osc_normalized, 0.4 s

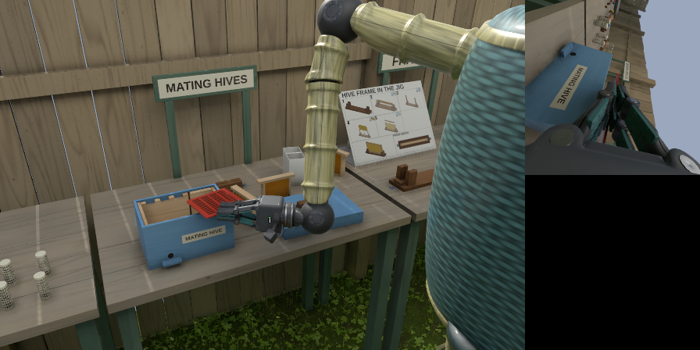R 659 156 1005, 77 64 0, 1 0 100, 2. Base. Camera -78 685 1553, 67 -60 -44, -67 -74 -2

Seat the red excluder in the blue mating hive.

[0.145, -0.032, 0.262, 0.235, 0.150, -0.230, 1.00, 0.000, 0.000, 0.000]
